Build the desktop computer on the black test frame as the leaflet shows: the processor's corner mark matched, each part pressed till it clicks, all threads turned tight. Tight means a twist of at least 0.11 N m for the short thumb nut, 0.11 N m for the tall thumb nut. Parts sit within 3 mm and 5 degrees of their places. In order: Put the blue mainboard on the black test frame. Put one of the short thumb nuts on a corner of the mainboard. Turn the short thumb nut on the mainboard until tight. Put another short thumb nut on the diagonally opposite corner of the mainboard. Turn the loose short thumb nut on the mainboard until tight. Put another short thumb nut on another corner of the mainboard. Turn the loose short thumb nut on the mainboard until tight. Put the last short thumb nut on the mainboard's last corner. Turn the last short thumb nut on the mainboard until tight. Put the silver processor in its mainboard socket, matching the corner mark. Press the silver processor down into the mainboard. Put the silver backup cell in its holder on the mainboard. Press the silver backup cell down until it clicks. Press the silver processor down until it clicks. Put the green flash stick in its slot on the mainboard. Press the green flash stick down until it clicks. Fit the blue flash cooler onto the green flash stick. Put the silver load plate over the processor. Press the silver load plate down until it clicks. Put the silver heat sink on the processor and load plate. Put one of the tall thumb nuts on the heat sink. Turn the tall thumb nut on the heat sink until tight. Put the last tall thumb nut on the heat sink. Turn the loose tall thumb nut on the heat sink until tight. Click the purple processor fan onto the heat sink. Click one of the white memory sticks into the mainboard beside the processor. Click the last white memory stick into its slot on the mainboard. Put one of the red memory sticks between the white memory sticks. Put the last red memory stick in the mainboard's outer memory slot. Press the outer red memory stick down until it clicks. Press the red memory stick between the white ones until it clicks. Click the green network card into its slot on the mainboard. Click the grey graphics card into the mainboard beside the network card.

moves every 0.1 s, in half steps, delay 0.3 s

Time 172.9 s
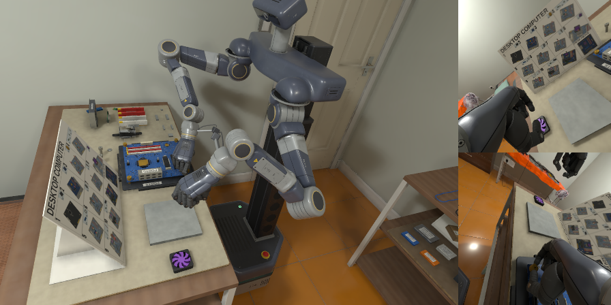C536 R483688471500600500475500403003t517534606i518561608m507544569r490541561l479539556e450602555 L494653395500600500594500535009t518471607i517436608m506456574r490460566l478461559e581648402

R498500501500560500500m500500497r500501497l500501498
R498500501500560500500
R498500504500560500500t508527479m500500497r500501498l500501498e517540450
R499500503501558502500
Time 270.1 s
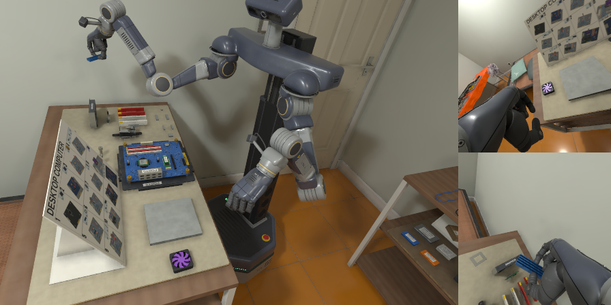C536 R378610537500600500419500558008t517530607i518562609m507544563r490542556l478542551e449618511 L536653395500600500574500567003t518467607i518439608m506457574r490460566l479461559e603659438

B496491569
B496492564
B496493556
B497495545
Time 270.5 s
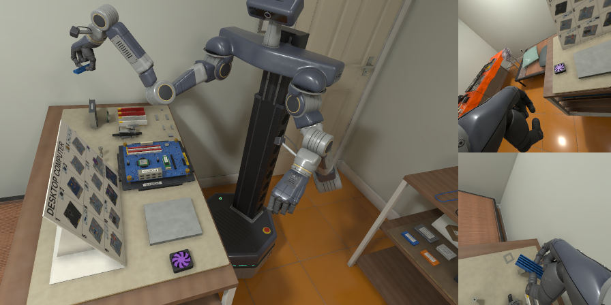C536 R380610502500600500408500539008t517530607i518562609m507544563r490542556l478542551e455618492 L565653398500600500558500581003t518467607i518439608m506457574r490460566l479461559e621659454

Rt501506497m500501500r500501500 B498496532
B499498517
hold
hold
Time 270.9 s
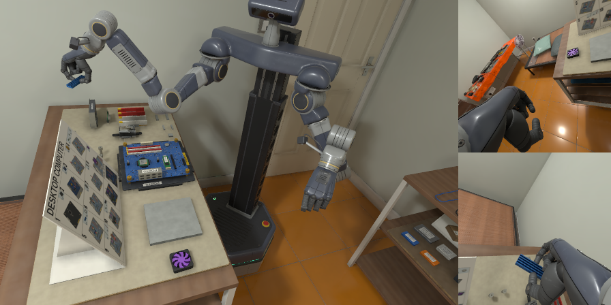C536 R387610478500600500403500524009t517530607i518562609m507545563r490542556l478542551e461618481 L585653404499600500545500590003t518467607i518439608m506457574r490460566l479461559e631659467

hold
hold
hold
R500498500
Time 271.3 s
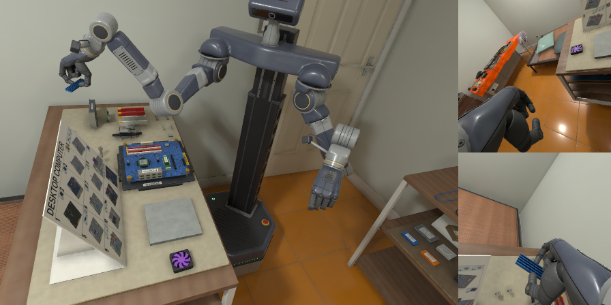C536 R387610475500600500403500522009t518530607i518562609m507545563r490543556l478542551e461618480 L587653405500600500543500590003t518467607i518439608m506457574r490460566l479461559e632659468

R501496495500496500500
R501492486500492500500e495498503
R502490476500488500500e490498506
R503488470500486500500e485494507
R505486462500480500500e487492505
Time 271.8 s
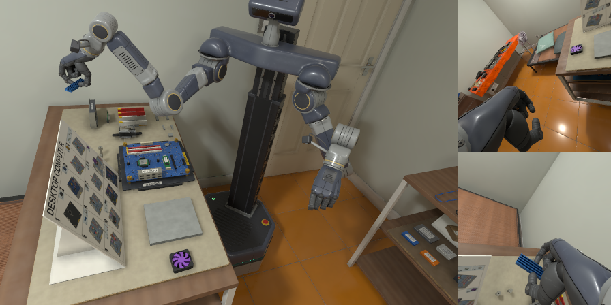C536 R387610474500600500402500520009t518530607i518562609m507545563r490543556l478542551e461618480 L587653405500600500543500590003t518467607i518439608m506457574r490460566l479461559e632659468

R509486453498476501500e487492505
R514486445498474501500e484492508
R519486439500470500500e485490507
R525488433499466498500e486492508
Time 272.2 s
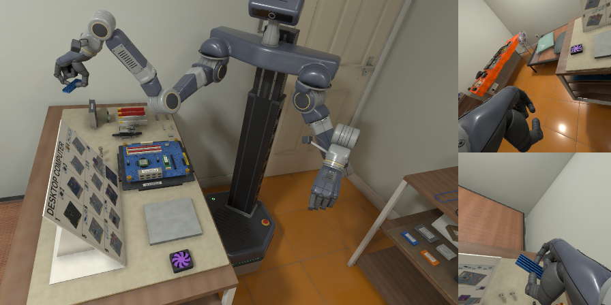C536 R388607465500600500400500507009t518530607i518562609m507545563r490543556l478542551e458617482 L587653405500600500543500590003t518467607i518439608m506457574r490460566l479461559e632659468

R532494429497464499500e486496508
R540500427498462501500e487504510
R550508423498458501500e490506506
R559516423499456498500e491510508
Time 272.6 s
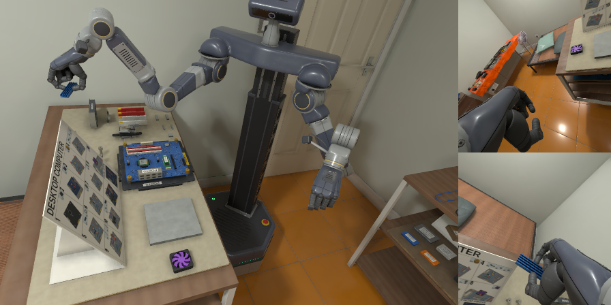C536 R392605451500600500401500484009t518530607i518562609m507545563r490543556l478542551e455615484 L588653405500600500543500590003t518467607i518439608m506457574r490460566l479461559e631659468

R570524423499454498500e490516511
R580536427497452499500e489528516
R590546432497450499500e490534518
R600556442499448498500e488540523
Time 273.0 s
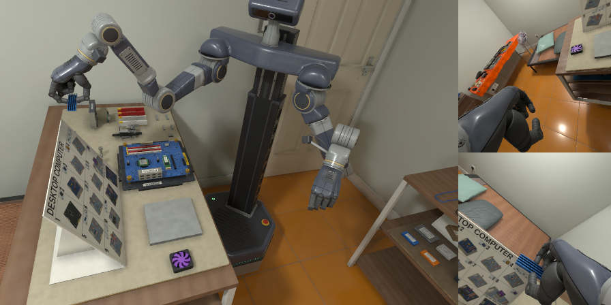C536 R404607433500600500411500454009t518530607i518562609m507545563r490543556l478542551e452617486 L588653405500600500543500590003t518467607i518439608m506457574r490460566l479461559e632659467

R609562453499450498500e484540528
R612562465497454499500e479534531
R610550481497460499500e475520532
R602534495499468498500e471500529
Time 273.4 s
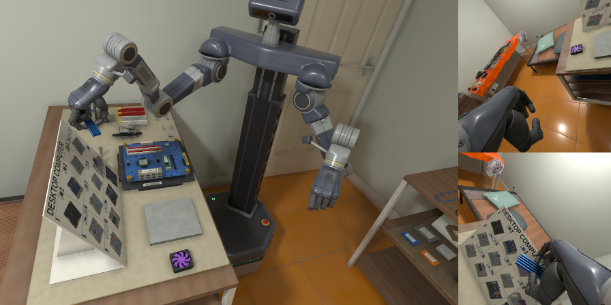C536 R424618419500600501435500424009t518530607i518562609m507545563r490543556l478542551e450625491 L588653405500600500543500590003t518467607i518439608m506457574r490460566l479461559e632659468

R593516507499478498500e464478529
R586500518499486498500e462460525
R580492531e462448525
R575496543e460440531
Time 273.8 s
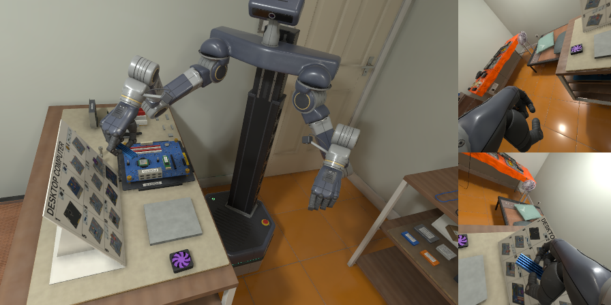C536 R447628414499600500458500409009t518530607i518562609m507545563r490543556l478542551e443626498 L588653405500600500543500590003t518467607i518439608m506457574r490460566l479461559e632659468

R568510555e462442537
R558526561e467448538
R547538563499502498500e471460541
R534542561e475470540
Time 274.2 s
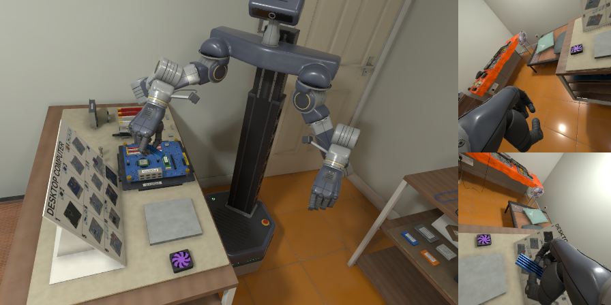C536 R464628421499600500461500408009t518530607i518562609m507545563r490543556l478542551e435613504 L588653405499600500543500590003t518467607i518439608m506457574r490460566l479461559e632659468

R525540557501502497500e483476534
R520540553502502499500e485480530
R517536551500502500500e488480526
R512530544500502500500e488482526
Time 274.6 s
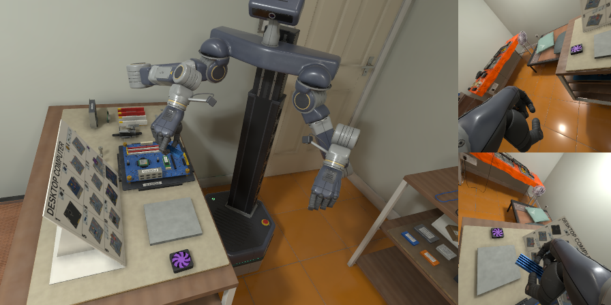C536 R473637434500600499460499408009t518530607i518562609m507545563r490543556l478542551e429606513 L588653405500600500543500590003t518467607i518439608m506457574r490460566l479461559e632659467

R508526537500502500500e494486517
R507520531500502500500t499506497e493490516
R503514524502502499500e496494512
R502508515e497498507
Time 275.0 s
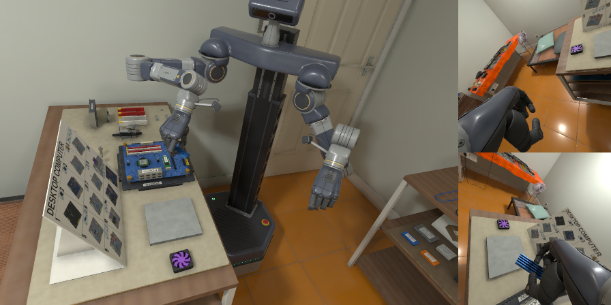C536 R477645444500600500458499409009t518530607i518562609m507545563r490543556l478542551e427602519 L588653405500600500543500590003t518467607i518439608m506457574r490460566l479461559e632659468

hold
R502500503
hold
hold
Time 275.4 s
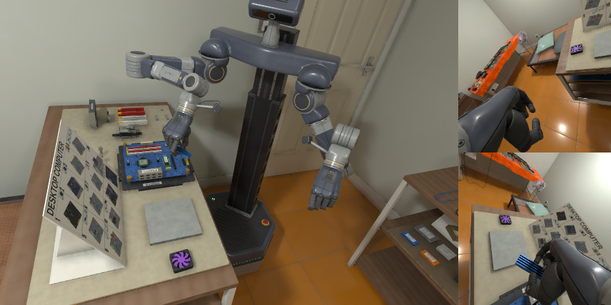C536 R478648448500600500457500410009t517530607i518562609m507545563r490543556l478542551e426601521 L588653405500600500543500590003t518467607i518439608m506457574r490460566l479461559e632659467

R499498503
R497502507500492500500
R496506512499480498500
R491512520501464497500
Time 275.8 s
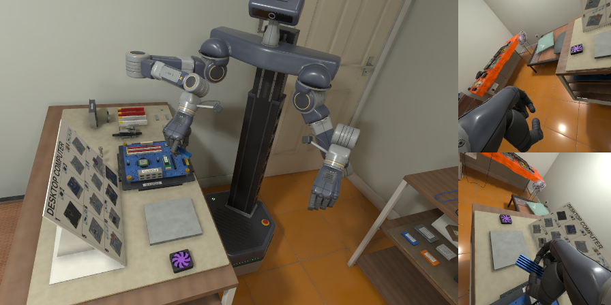C536 R478648448500600500457500410009t517530607i518562609m507545563r490543556l478542551e426601521 L588653405500600500543500590003t518467607i518439608m506457574r490460566l479461559e632659467

R486518527502450496500e481526581
R484520531503442493500e487528587
R484520531503440493500e493534581
R484522531501438495500e501536567
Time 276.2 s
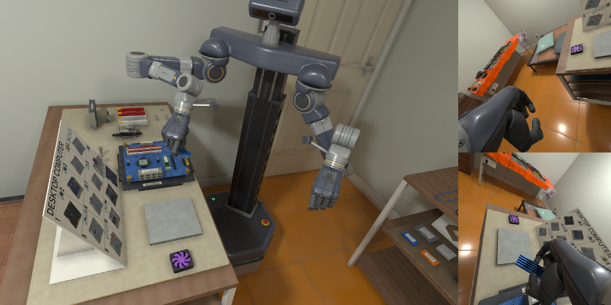C536 R476651452502600502482502402009t517530607i518562609m507545563r490543556l478542551e423606533 L588653405499600500543500590003t518467607i518439608m506457574r490460566l479461559e632659467

R485524530502438496500e501532553
R485524530502438496500
R485522530502436496500
R484522531504436495500
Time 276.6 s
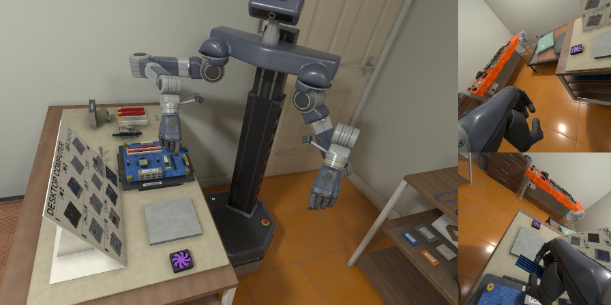C536 R473656459505600505528504404009t517530607i518562609m507545563r490543556l478542551e423613548 L587653405500600500543500590003t518467607i518439608m506457574r490460566l479461559e631659468

R485522533504438495500
R486522532502438496500
R487522529502438496500e502510476
R487522529502438496500e500502472
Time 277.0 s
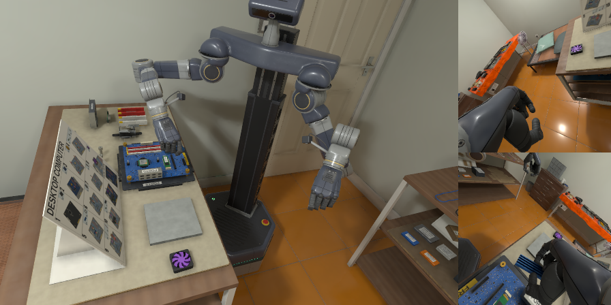C536 R469661465505599510569504427009t517530607i518562609m507545563r490543556l478542551e425621550 L587653405500600500543500590003t518467607i518439608m506457574r490460566l479461559e632659467

R485522530502438496500
R486522532504436495500
R486522532504436495500
R486522532504438495500e502498464
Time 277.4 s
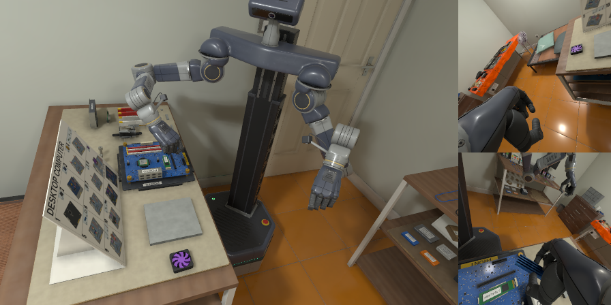C536 R466666472503599514594502467009t517530607i518562609m507545563r490543556l478542551e425623545 L587653405500600500543500590003t518467607i518439608m506457574r490460566l479461559e632659468

R485522530502440496500e502494464
R487524529502444496500e501488467
R489530525502450496500e499480468
R492548519501464497500e502492476
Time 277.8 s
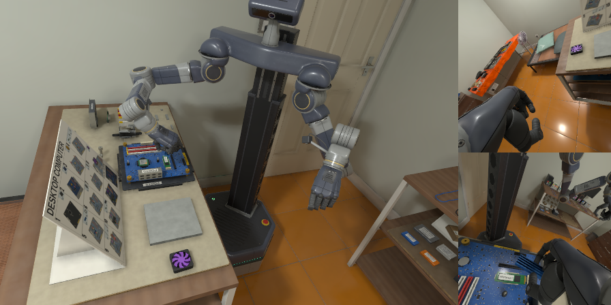C536 R463671479500599517599498514009t517530607i518562609m507545563r490543556l478542551e425623538 L587653405500600500543500590003t518467607i518439608m506457574r490460566l479461559e632659468

R496564512502478499500e507516484
R497554507500490500500e507522489
R499532503e504514495
R501514502500500500500
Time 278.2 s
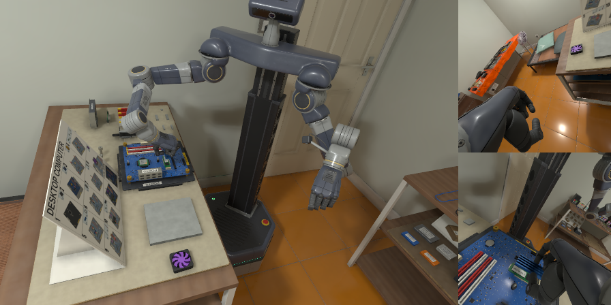C536 R461682483497598518591495541009t517530607i518562609m507545563r490543556l478542551e426623533 L588653405500600500543500590003t518467607i518439608m506457574r490460566l479461559e632659468

hold
hold
hold
hold
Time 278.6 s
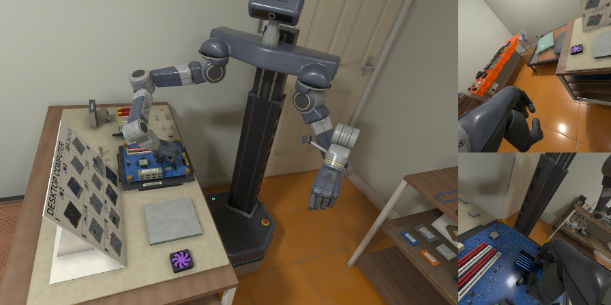C536 R461686483497598518591495542009t517530607i518562609m507545563r490543556l478542551e427625532 L587653405500600500543500590003t518467607i518439608m506457574r490460566l479461559e632659467

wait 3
R501500502500502500500
R501500502503506501500
R501502502504508500500
R501504502
R501508502503502501500
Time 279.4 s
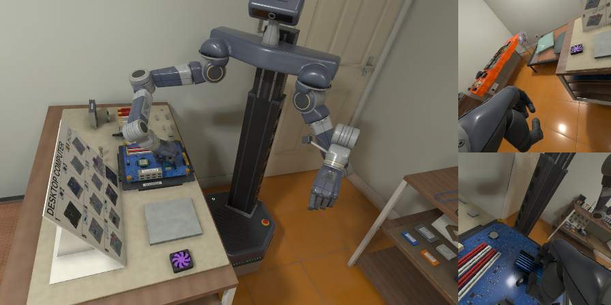C536 R461687483497598519591495540009t517530607i518562609m507545563r490543556l478542551e427625532 L587653405500600500543500590003t518467607i518439608m506457574r490460566l479461559e632659467

hold
R501502502500500500500
hold
R501500502
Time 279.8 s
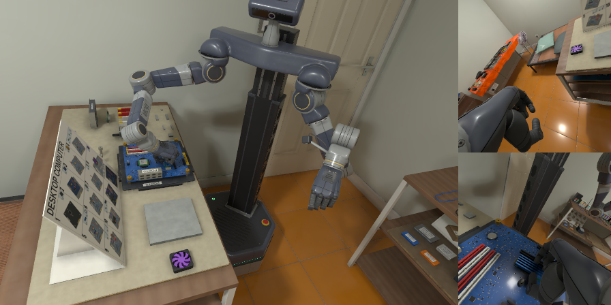C536 R461688483498598521592494538009t517530607i518562609m507545563r490543556l478542551e427626532 L587653405500600500543500590003t518467607i518439608m506457574r490460566l479461559e632659467

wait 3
R500504500t501512494i502484491m500499501l500499501
R500512500t502519489i504478485
R498520501t502521488i505476483
R497530499m500500499
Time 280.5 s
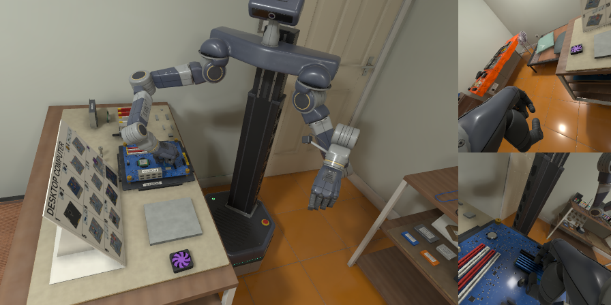C536 R461688483498598521592494538009t517530607i518562609m507545563r490543556l478542551e427626532 L587653405500600500543500590003t518467607i518439608m506457574r490460566l479461559e632659467

R497534499t502521489i505476485l501501500
R496536500
R496536500
R497534499
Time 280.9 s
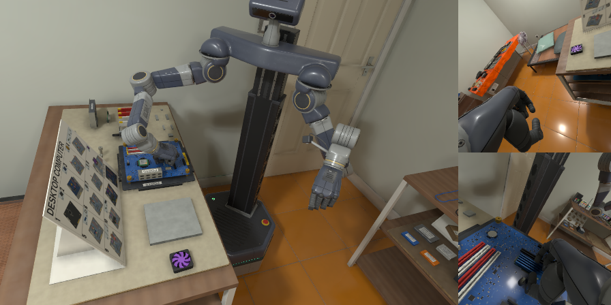C536 R461690483498598521592494538009t519530605i519563608m507545563r490543556l478541551e428627531 L588653405499600500543500590003t518467607i518439608m506457574r490460566l479461559e631659468

R498528501
R498520501
R501506502e498496501
R501494502e497488502
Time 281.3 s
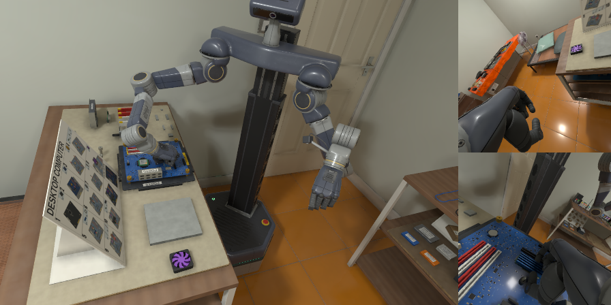C536 R461690483498598521592494539009t519530604i518564607m507545563r490543556l478542551e428628531 L588653405499600500543500590003t518467607i518439608m506457574r490460566l479461559e631660467

R501490502
R501488502
Rt502522487i505477483
hold
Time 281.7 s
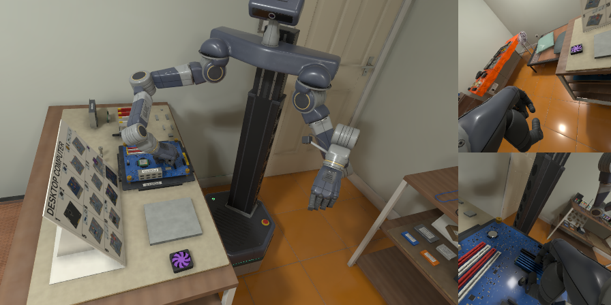C536 R461689483498598521592494538008t518530607i518562610m507545563r490543556l478542551e427626531 L587653405500600500543500590003t518467607i518439608m506457574r490460566l479461559e632659467

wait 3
Rt501512494i502487493
Rt500499500i500499500
Rt500498500i500501500
Rt500497500i500503499
Rt500496500i500504499
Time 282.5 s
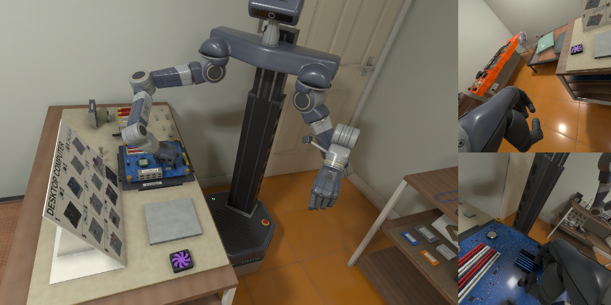C536 R461689483498598521592494538008t518530608i518562610m507545563r490543556l478542551e427626532 L587653405500600500543500590003t518467607i518439608m506457574r490460566l479461559e632659468

Ri499506499m500499503r500499502l500499501
Rt499499499i499503499m500499506r500498504l500498505
Rt499501499m500500507r500499503l500499503
R501494502i500499499m500500506r500497504l501498503
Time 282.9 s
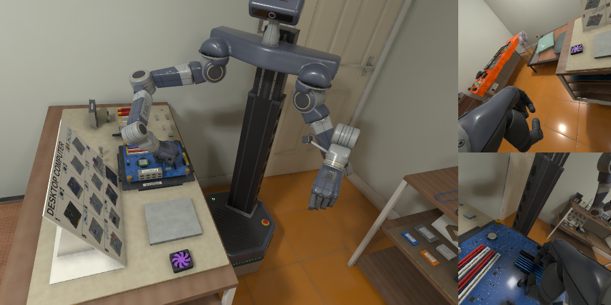C536 R461688483498598521592494538014t518526608i518566610m507545563r490543556l478542551e427626532 L588653405500600500543500590003t518467607i518439608m506457574r490460566l479461559e631659468

R501486502i500499499m499500505r500499505l501498503
R501480502m499500504
R501478502r500501503l500500502
R501482502l500500501
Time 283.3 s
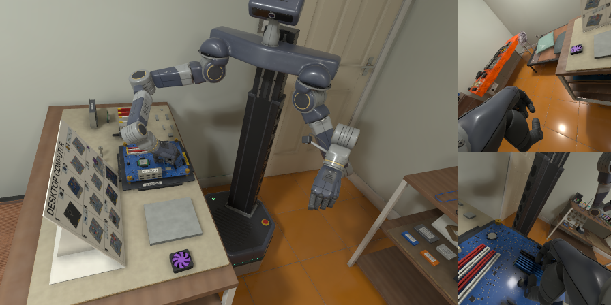C536 R461687483498598521592494538014t517526607i517568608m507544571r490540561l479540556e427625532 L587653405500600500543500590003t518467607i518439608m506457574r490460566l479461559e631659468

Rr500500502l500500501
R499498503l500500501
hold
hold
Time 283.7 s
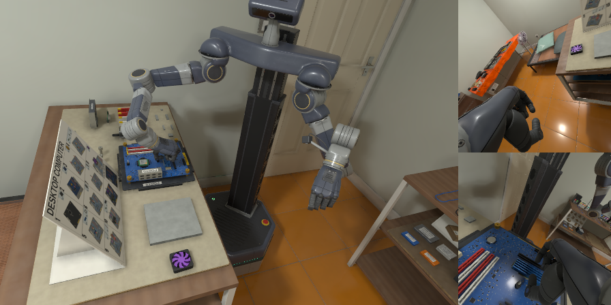C536 R461683483498598521592494538014t517527607i517567608m506544574r490540565l479539558e426624532 L587653405500600500543500590003t518467607i518439608m506457574r490460566l479461559e632659468

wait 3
R501486502t500502499i500497499r500500499
R497474502500506500500t501509496i502491496m500500498r500500498l500501499
R479474508500524500500t501504499i501496499m501500500r500500499l500501500e491486528
R462482514500542500500t501510497i501491497m500500498r500500498l501501499
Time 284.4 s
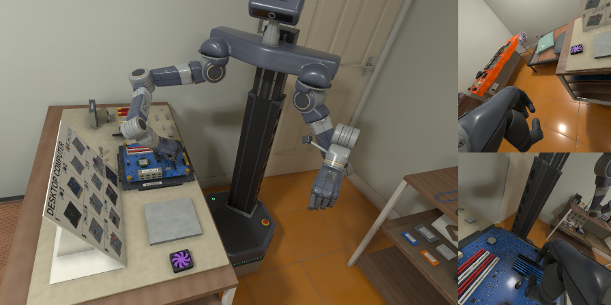C536 R461682483498598521592494538013t517527607i517567608m506544574r490540566l478539559e426624532 L587653405500600500543500590003t518467607i518439608m506457574r490460566l479461559e632659468

R448490518500556500500t500496502i499504502m500500502r500500501l501500501
R441496519500564500500e500506582
R440500520500566500500e505504581
R441500519500564500500e510506578
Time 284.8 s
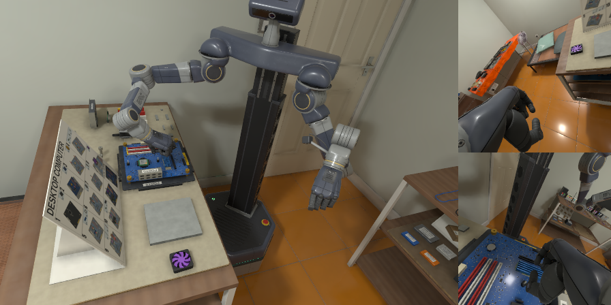C536 R454678485504598521599494510001t518535604i518559606m506543572r490540565l479540558e425623543 L588653405500600500543500590003t518467607i518439608m506457574r490460566l479461559e632659468

R441500519498564501500e515508575
R442500521498566501500e519508575
R442500521500566500500e523510570
R442498521500566500500e525508564
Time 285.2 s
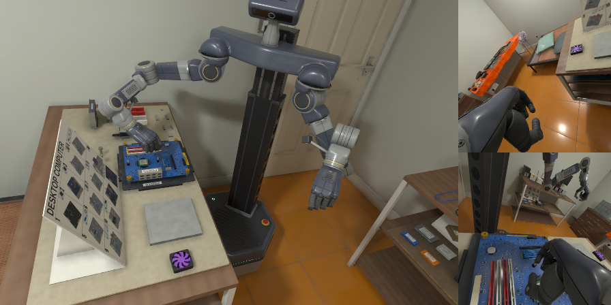C536 R441678489513598516592494461011t518529606i518565608m506543574r490540566l479539559e427624561 L587653405500600500543500590003t518467607i518439608m506457574r490460566l479461559e632659468

R442498521500566500500e526502563
R444498520500564500500
R444500520501564502500
R442500521499566503500
